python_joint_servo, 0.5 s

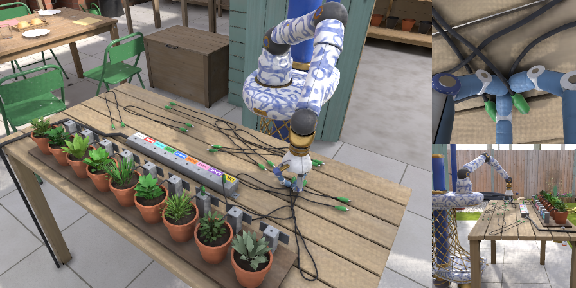R joints -60 57 -32 93 42 42 142, 460 309 2, 0 1 -100, -71 -70 -1, 4, tips 0 -3 132, 12 8 132, -11 7 132. Torso joints 560. Base. Camera 1224 580 736, -64 -50 -58, -60 80 -1
arm.servo_j([-1.040, 1.002, -0.554, 1.623, 0.741, 0.729, 2.484])
arm.gripper.move(0.004)
arm.move_thumb(0.000, -0.003, 0.132)
arm.move_index(0.012, 0.008, 0.132)
arm.move_middle(-0.011, 0.007, 0.132)
torso.move(0.560)
base.move(0.000, 0.000, 0.000)

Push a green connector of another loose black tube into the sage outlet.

arm.servo_j([-1.060, 0.934, -0.600, 1.617, 0.694, 0.805, 2.515])
arm.gripper.move(0.000)
arm.move_thumb(0.000, 0.001, 0.129)
arm.move_index(0.006, 0.003, 0.128)
arm.move_middle(-0.006, 0.003, 0.128)
